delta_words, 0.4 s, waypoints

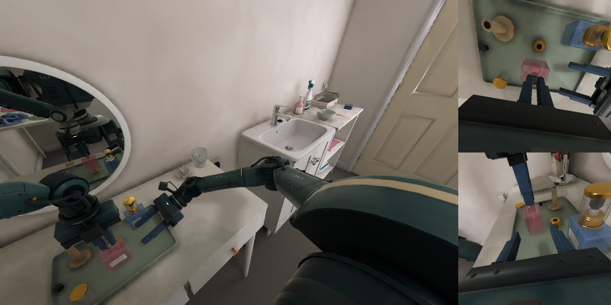R -276 487 283, -70 30 -64, -67 0 74, 61. L -339 448 228, 0 100 -1, 78 0 63, 11. Base. Camera 550, 0 55 84, 100 0 0

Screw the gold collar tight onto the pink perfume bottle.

R right 0 L up 2 tipaway 0 open 15 B500500500
